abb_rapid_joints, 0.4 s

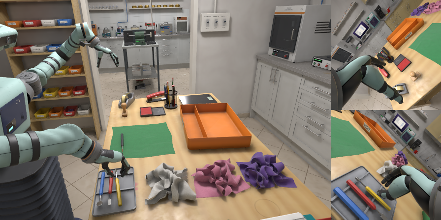R joints 94 93 -90 115 -115 46 -146, 529 -304 981, 3 12 -99, 99 15 5, 19, tips 13 24 105, 17 55 106, 3 56 106. L joints 91 94 -41 112 128 -110 79, 463 316 1196, 0 0 -100, -100 0 0, 81, tips 13 10 103, 18 -89 104, 3 -90 105. Torso joints 215. Base. Camera 625 -868 1448, 11 90 -41, 99 -13 -3
T_ROB_R: MoveAbsJ [94.2,93.5,-90.2,114.6,-114.5,45.6,-146.5], vmax, fine, tool0;
T_ROB_R: g_MoveTo 18.8;
T_ROB_R: Set_thumb [12.8,23.8,104.7];
T_ROB_R: Set_index [17.2,54.7,105.5];
T_ROB_R: Set_middle [2.7,55.7,105.8];
T_ROB_L: MoveAbsJ [90.8,94.0,-41.0,111.8,127.8,-110.0,78.9], vmax, fine, tool0;
T_ROB_L: g_MoveTo 80.6;
T_ROB_L: Set_thumb [12.7,10.3,103.3];
T_ROB_L: Set_index [17.8,-89.0,104.3];
T_ROB_L: Set_middle [3.5,-89.5,105.2];
Set_torso [214.6];
Set_base [0.0,0.0,0.0];

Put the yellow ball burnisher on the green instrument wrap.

T_ROB_R: MoveAbsJ [89.9,95.7,-91.2,111.5,-109.4,39.0,-152.3], vmax, fine, tool0;
T_ROB_R: g_MoveTo 19.3;
T_ROB_R: Set_thumb [12.1,23.6,104.7];
T_ROB_R: Set_index [17.2,54.6,105.5];
T_ROB_R: Set_middle [2.8,55.7,105.8];
Set_base [0.0,0.1,0.0];
